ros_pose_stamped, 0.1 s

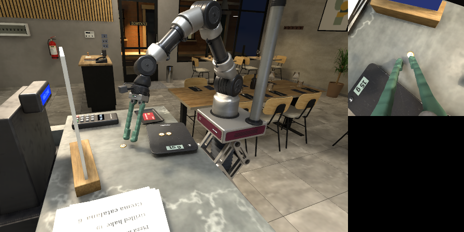R 622 240 34, 30 30 -91, 63 -77 -4, 18. Camera 704 873 400, -34 -85 -41, -93 36 3
pose: {position: {x: 0.6222, y: 0.2400, z: 0.0344}, orientation: {x: -0.921, y: -0.325, z: -0.197, w: 0.091}}
gripper: {position: 0.0180}

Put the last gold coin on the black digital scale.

pose: {position: {x: 0.6216, y: 0.2400, z: 0.0350}, orientation: {x: -0.920, y: -0.325, z: -0.199, w: 0.090}}
